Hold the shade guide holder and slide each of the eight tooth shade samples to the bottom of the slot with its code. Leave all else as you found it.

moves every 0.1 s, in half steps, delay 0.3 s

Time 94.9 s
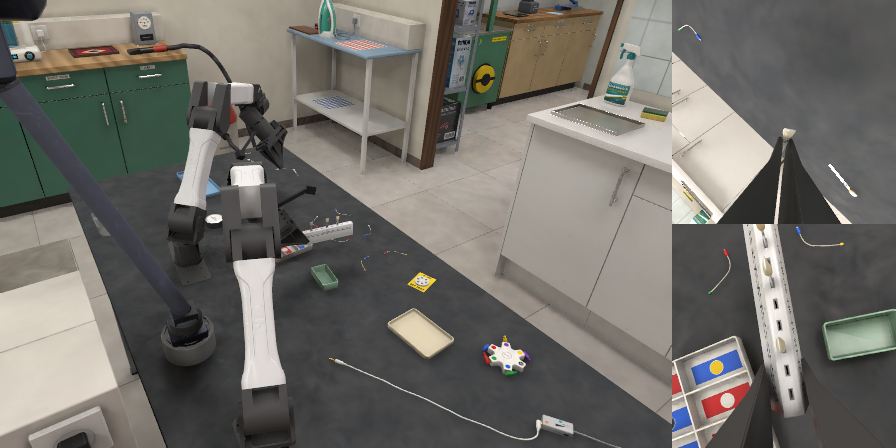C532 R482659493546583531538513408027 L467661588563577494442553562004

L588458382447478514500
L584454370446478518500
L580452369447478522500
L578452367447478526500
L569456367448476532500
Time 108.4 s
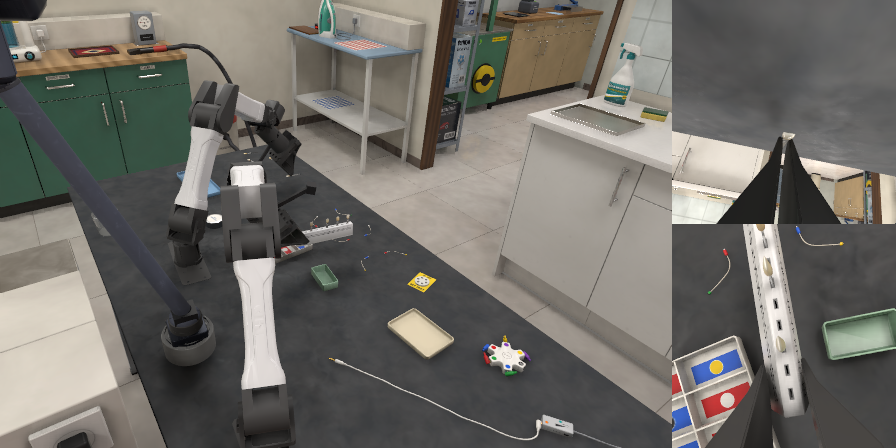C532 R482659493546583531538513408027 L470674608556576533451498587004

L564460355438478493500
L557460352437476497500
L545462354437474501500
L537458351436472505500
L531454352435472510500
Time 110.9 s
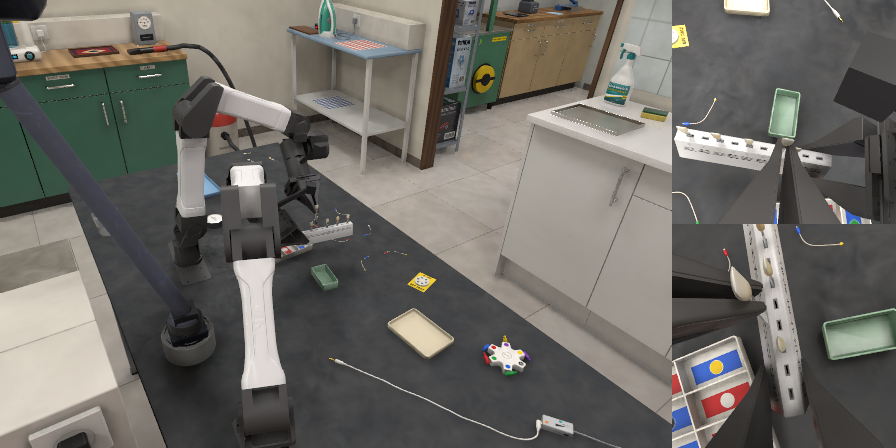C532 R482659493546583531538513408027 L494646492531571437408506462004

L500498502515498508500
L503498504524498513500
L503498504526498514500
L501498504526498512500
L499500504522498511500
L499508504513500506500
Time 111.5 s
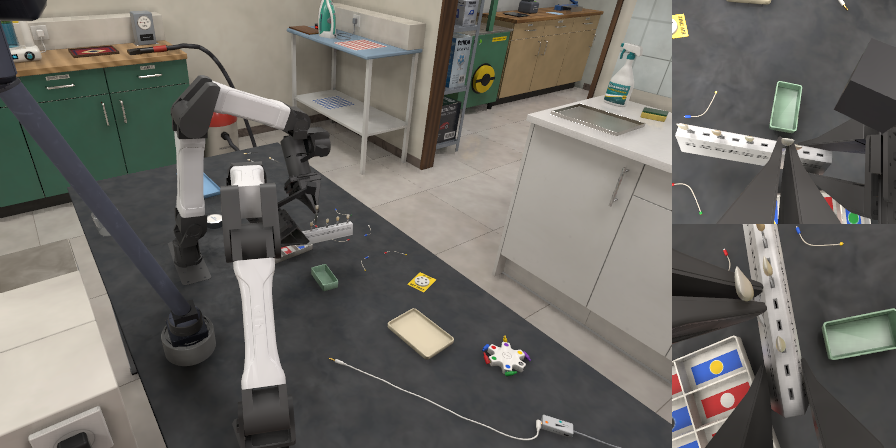C532 R482659493546583531538513408027 L494646492528577443408505462004

L499514504507500503500
L499514504
hold
hold
hold
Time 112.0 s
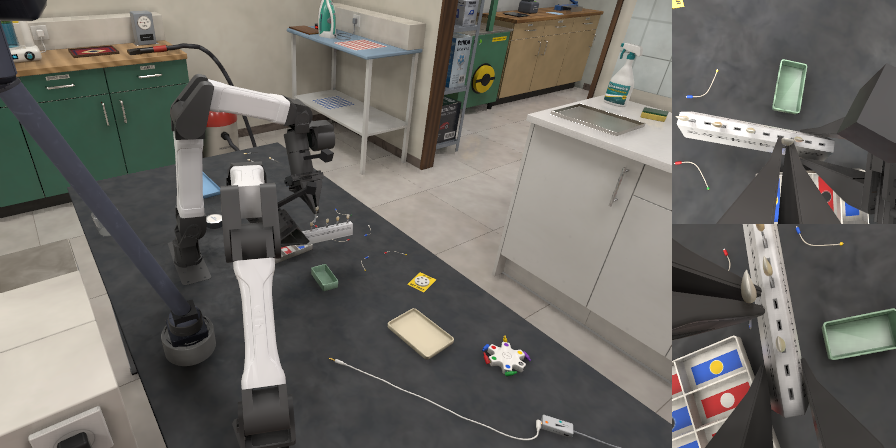C532 R482659493546583531538513408027 L494647493522586455408504462004

L502502498
L503502495
hold
L502506502
L500510502
L500514500
L500514502
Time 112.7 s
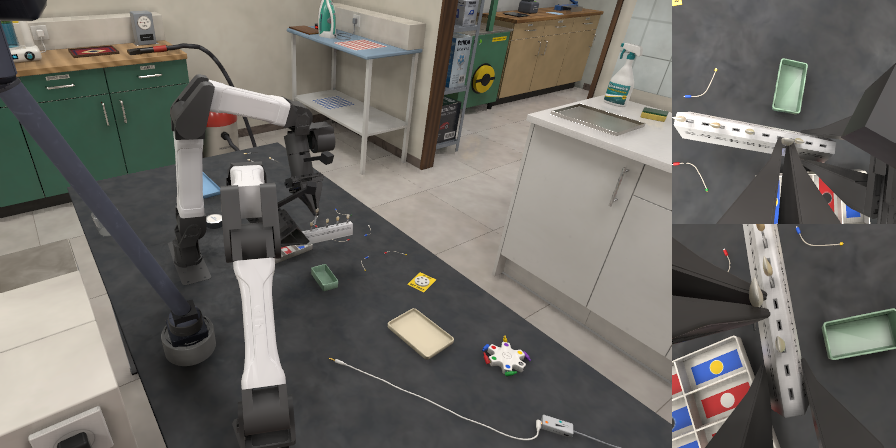C532 R482659493546583531538513408027 L494647493522586455407504462004

L501514504
hold
L498506502
hold
L500502502
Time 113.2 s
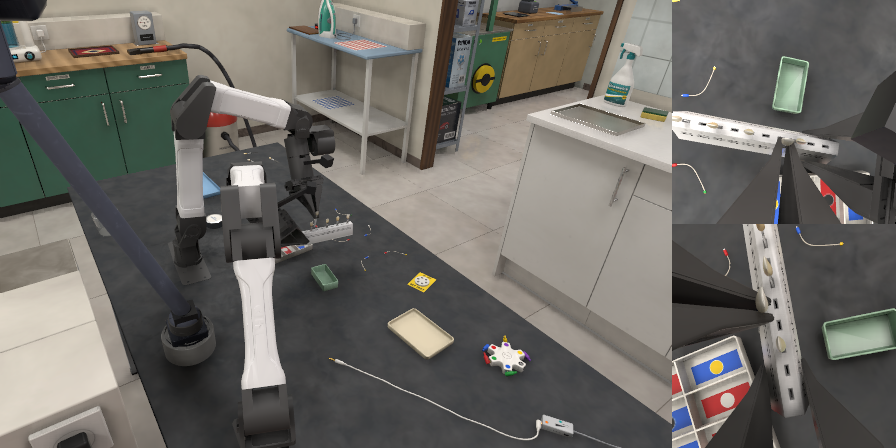C532 R482659493546583531538513408027 L494650493522586455408504462004

hold
L502510502
L503518504
L501524504
L500526502
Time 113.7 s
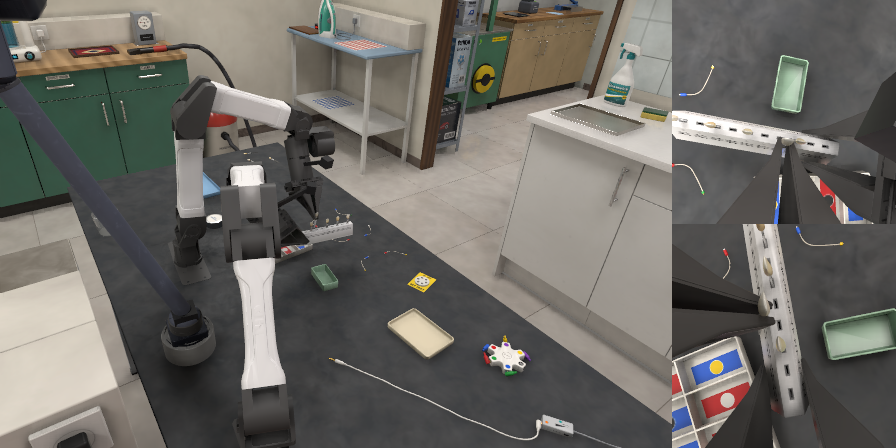C532 R482659493546583531538513408027 L494650493522586455408504462004

L498526500
L498522500
hold
L500508502
hold
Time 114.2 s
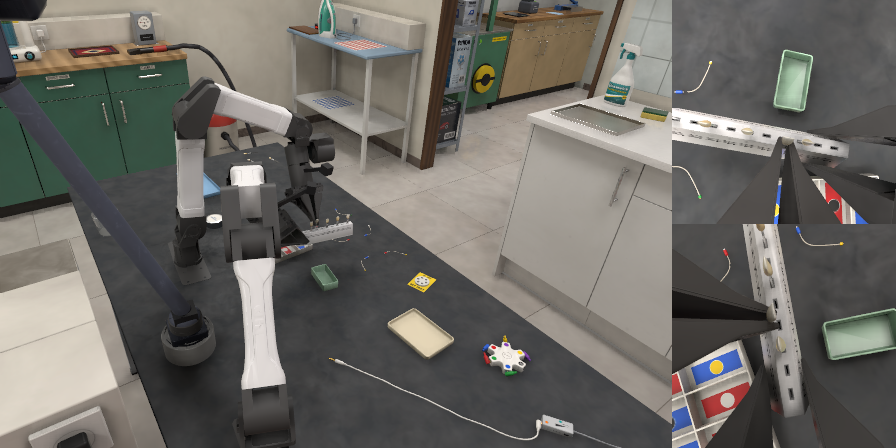C532 R482659493546583531538513408027 L494655493522586455408504462004

hold
L500504502
L500506502
L500506502
hold
L500504502
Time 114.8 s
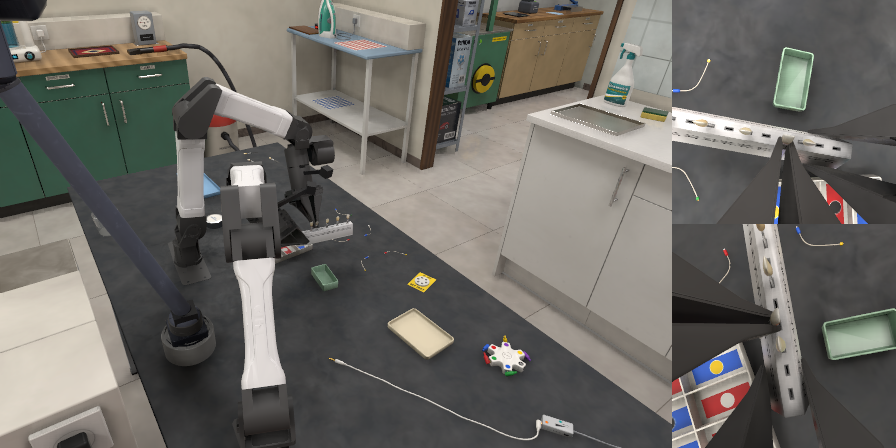C532 R482659493546583531538513408027 L494656493522586455408504462004

hold
L500502502502500500506
L500502500500500500500
L500500500
L500498500
L496496503
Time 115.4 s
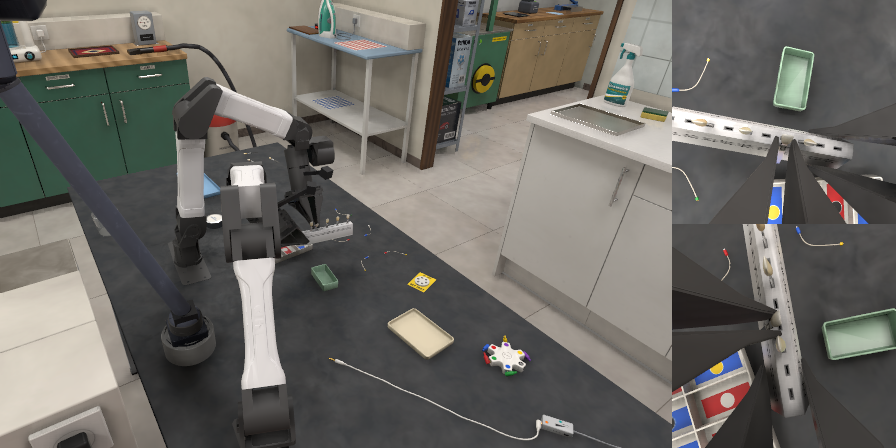C532 R482659493546583531538513408027 L494657493522587455408504462010

L494486511
L492476525502502500516
L495470547503502495500
L500470571507504491500
L513478605516506482500
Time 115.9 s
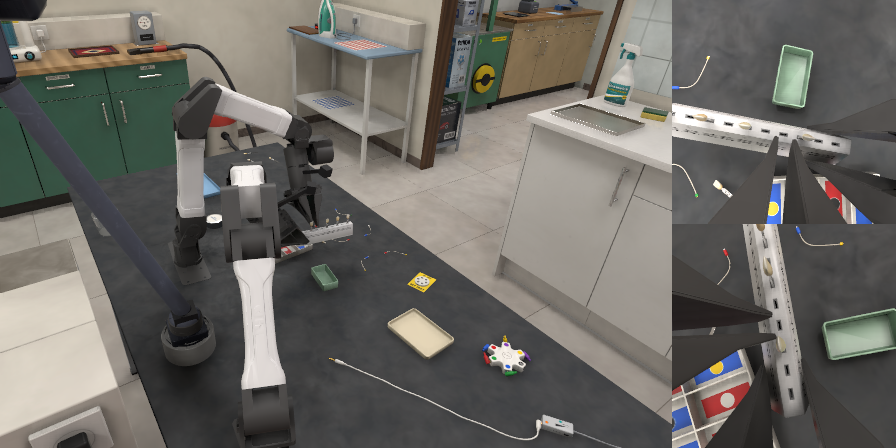C532 R482659493546583531538513408027 L493654495522587455408504462019

L524486636524510472500
L528492652530512467500
L524498654534512467500
L516504653536512470500
L504512653539512474500
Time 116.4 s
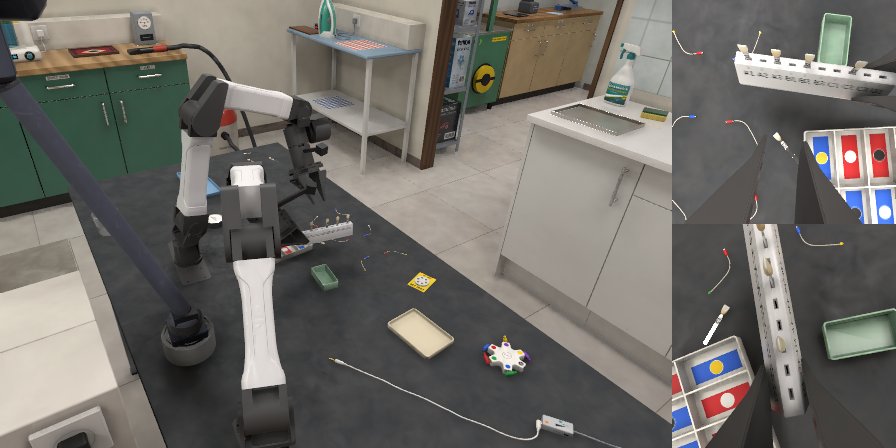C532 R482659493546583531538513408027 L496650520535587465408524469026

L490516655539510478500
L478518657540510482500
L466516655540510486500
L456514656543508488500
L446514655543508490500
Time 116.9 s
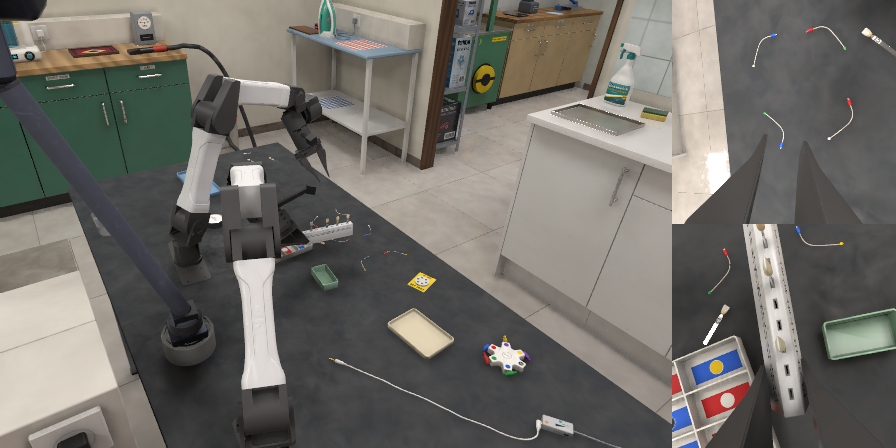C532 R482659493546583531538513408027 L496652555551585488414549488026

L437514653542508494500
L431518648540508498500
L428520642540506500500
L420524633541506502500
L412526628541506506500
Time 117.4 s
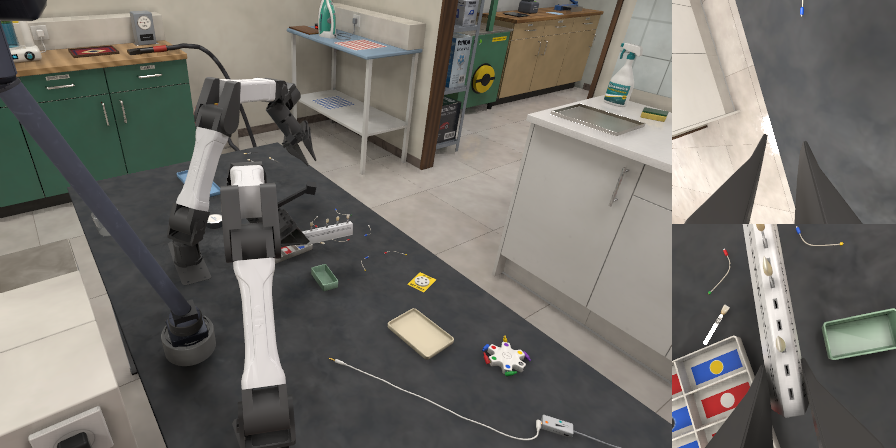C532 R482659493546583531538513408027 L484655591557582512418555512026

L404522621540506508500
L398520620540504510500
L391520615538504513500
L383524610537502515500
L378524603537502517500
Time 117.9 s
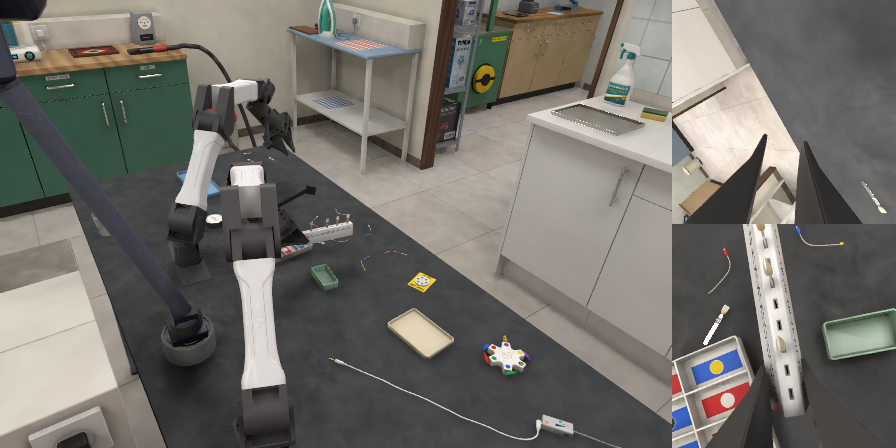C532 R482659493546583531538513408027 L463660620555576535417545532026

L376526595535502517500
L390524577529502516500
L409524556522500513500
L444524530514500510500
L471524510507500505500
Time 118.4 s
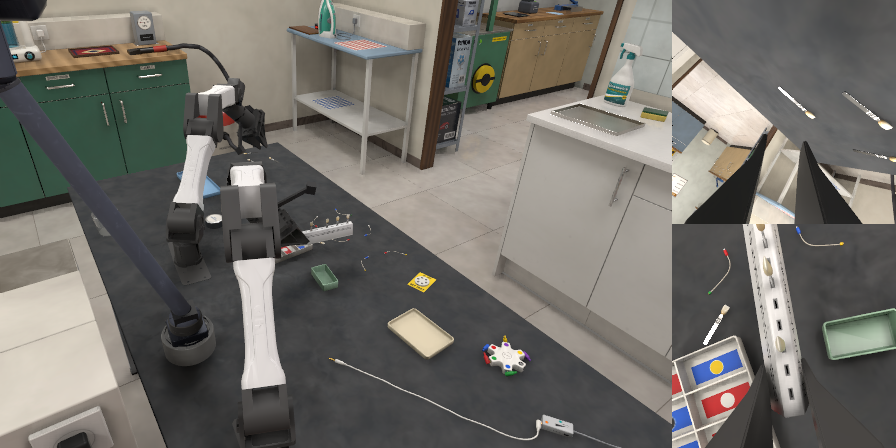C532 R482659493546583531538513408027 L439664641547570553414526543026

hold
hold
hold
L501494504
L501498506
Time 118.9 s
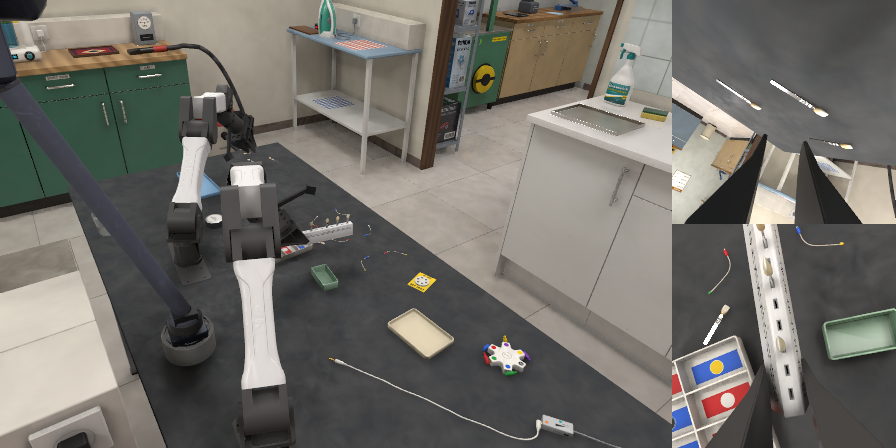C532 R482659493546583531538513408027 L429670645544569558412519545026

L505518521
L511540533502500500500
L511548531
L507540517
L503526508
L500518502
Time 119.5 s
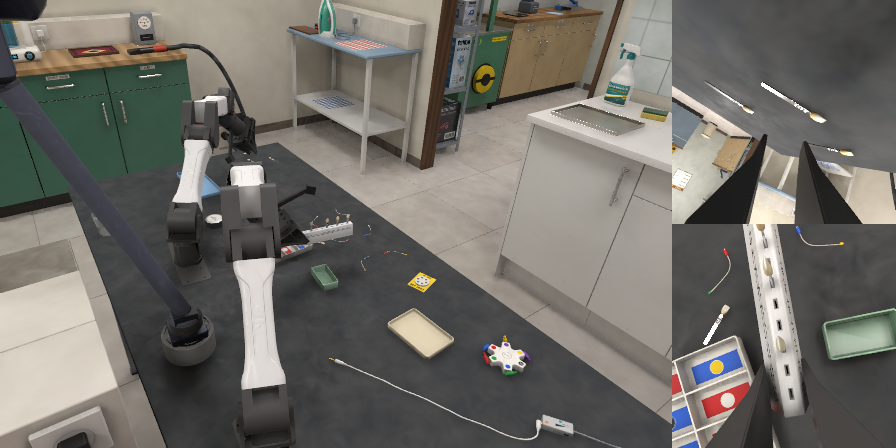C532 R482659493546583531538513408027 L430675649544568558413518545026

L491510493500500500500
L484508484500502500500
L481510468
L479512455
L483514442
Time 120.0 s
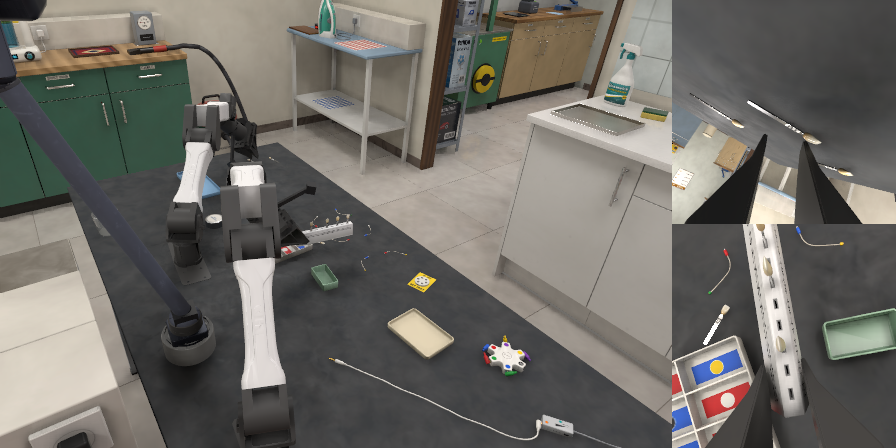C532 R482659493546583531538513408027 L430678650545567559413518546026

L493512438
L507512434
L515512435490496501500
L524512440
L530512443
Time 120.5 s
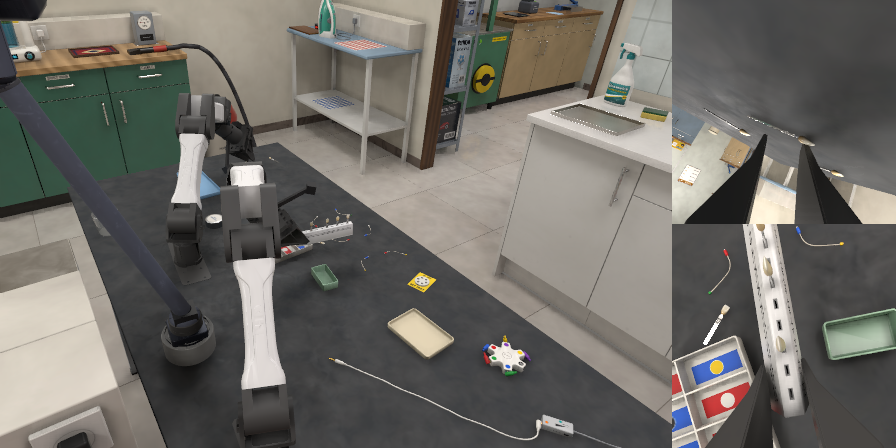C532 R482659493546583531538513408027 L428678641546566560414517548026

L535510448
L534508457
L519502475494500511500
L501498492495502523500
L489490506498500531500
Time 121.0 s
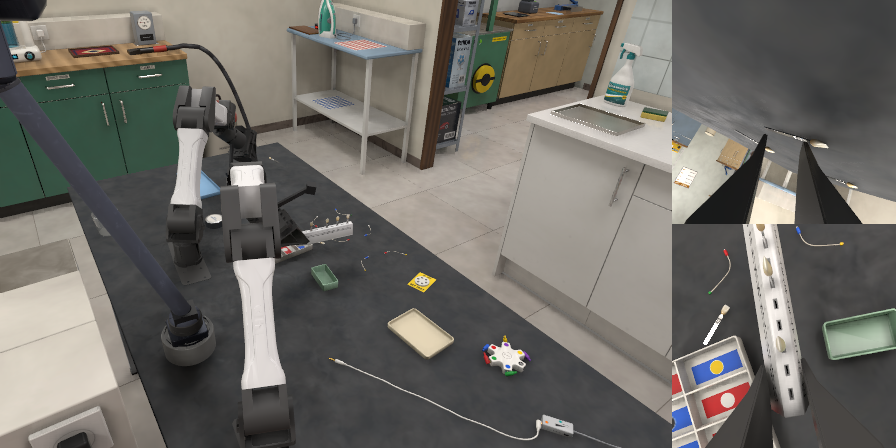C532 R482659493546583531538513408027 L434678632544567560413516546026

L486482512501500534500
L486484512502500530500
L485488510502500526500
hold
hold
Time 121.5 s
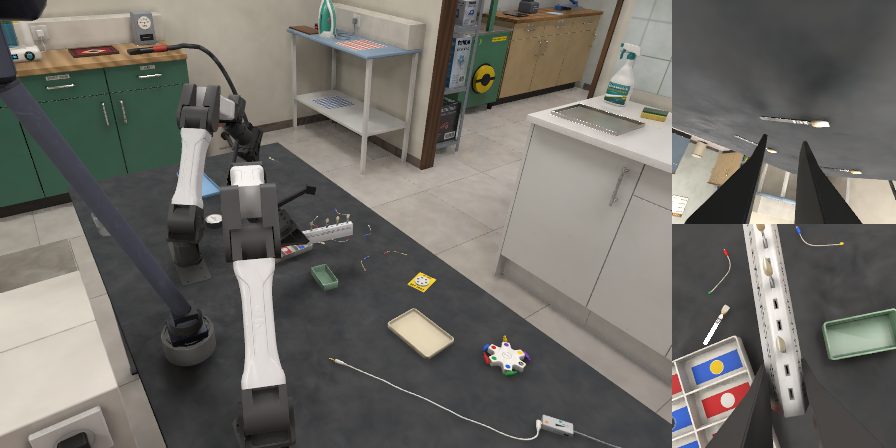C532 R482659493546583531538513408027 L433675633529574561411497546026

L498502498
hold
L498504498498502500500
L495508497495506497500
L493510495491512491500
L489512494488518484500
L489512492489522479500
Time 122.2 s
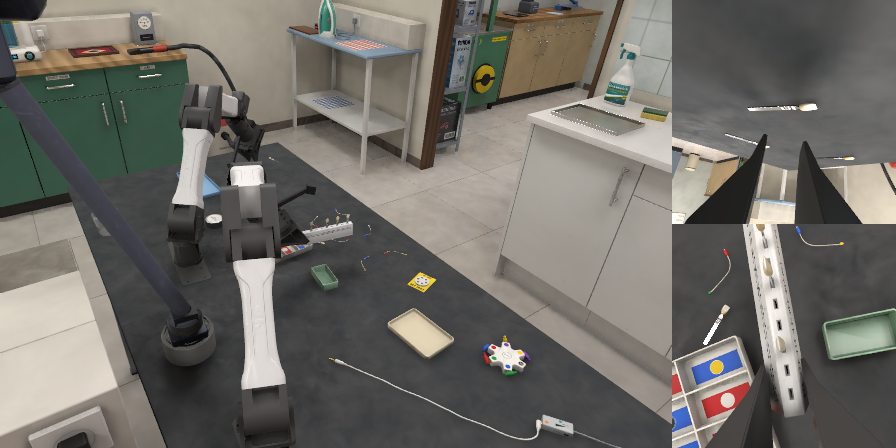C532 R482659493546583531538513408027 L431674634524575561411492546026

L490514489489522477500
L490514489491520477500
L493516493493516483500
L495518495497510490500
L497518496
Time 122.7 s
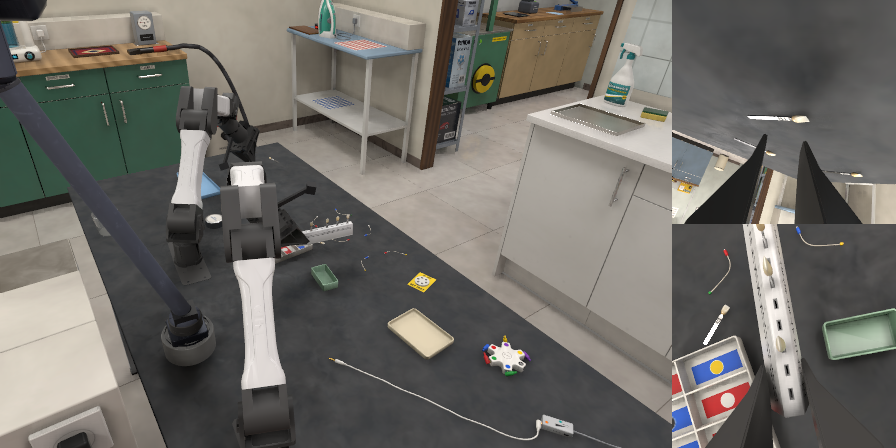C532 R482659493546583531538513408027 L429676632543575550419508558026

L501514496
L507512491
L510512482
L512514470
L514516456
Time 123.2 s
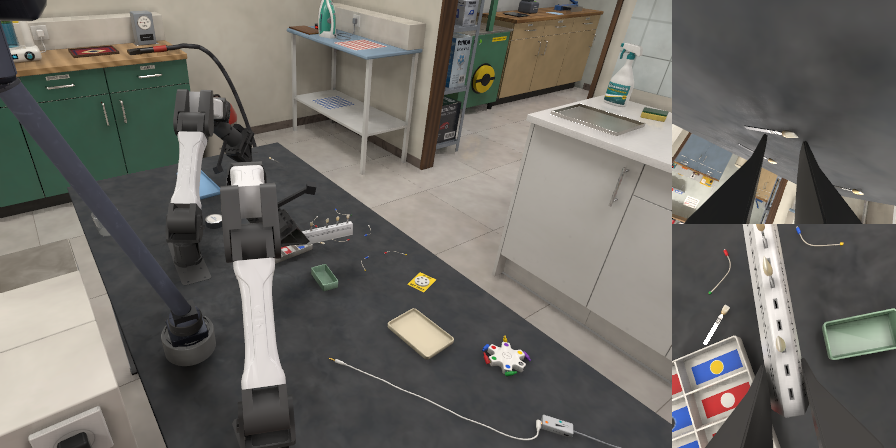C532 R482659493546583531538513408027 L428679631550573546423514562026

L520516443490500497500
L529514435
L533514437
L533512447486498500500
L517502465491498509500
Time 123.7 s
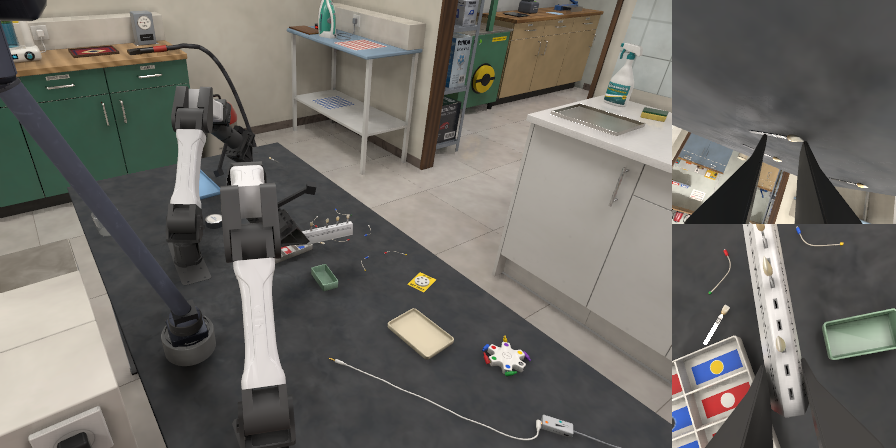C532 R482659493546583531538513408027 L430678628550571550423509563026

L507494479495500519500
L499484492498500525500
L495476507504500528500
L494476511506500525500
L493480509507500521500
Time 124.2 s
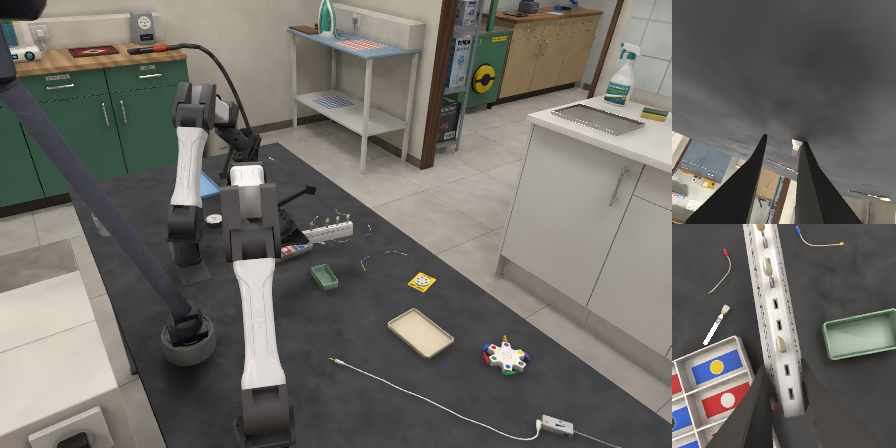C532 R482659493546583531538513408027 L434678622544576548422505563026

hold
hold
L498496500
hold
L500496500500500502492
